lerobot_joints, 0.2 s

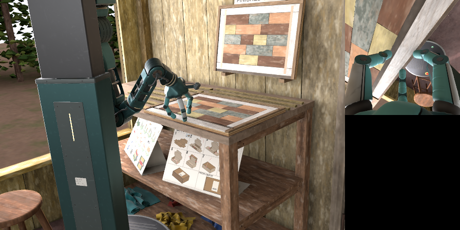R joints 98 4 139 49 -107 145, 148 -306 33, 19 -11 -98, -83 52 -22, 56, tips 0 -36 153, 31 18 152, -31 18 152. Torso joints 557. Base. Camera -1157 -704 452, 91 31 -29, 30 -95 -8
{"j1.pos": 97.8, "j2.pos": 4.4, "j3.pos": 138.7, "j4.pos": 49.4, "j5.pos": -106.9, "j6.pos": 145.5, "grip.pos": 38, "thumb_x.pos": 0.0, "thumb_y.pos": -36.2, "thumb_z.pos": 152.6, "index_x.pos": 31.5, "index_y.pos": 18.2, "index_z.pos": 152.3, "middle_x.pos": -31.3, "middle_y.pos": 18.1, "middle_z.pos": 152.1, "t1.pos": 557.0, "forward.pos": 0.0, "left.pos": 0.0, "turn_left.pos": 0.0}

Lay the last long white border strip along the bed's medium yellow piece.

{"j1.pos": 95.3, "j2.pos": 5.0, "j3.pos": 138.1, "j4.pos": 47.6, "j5.pos": -105.4, "j6.pos": 146.0, "grip.pos": 38, "thumb_x.pos": 0.0, "thumb_y.pos": -36.9, "thumb_z.pos": 152.5, "index_x.pos": 31.4, "index_y.pos": 18.4, "index_z.pos": 152.2, "middle_x.pos": -31.3, "middle_y.pos": 18.3, "middle_z.pos": 152.1, "t1.pos": 557.0, "forward.pos": -0.1, "left.pos": 0.0, "turn_left.pos": 0.0}
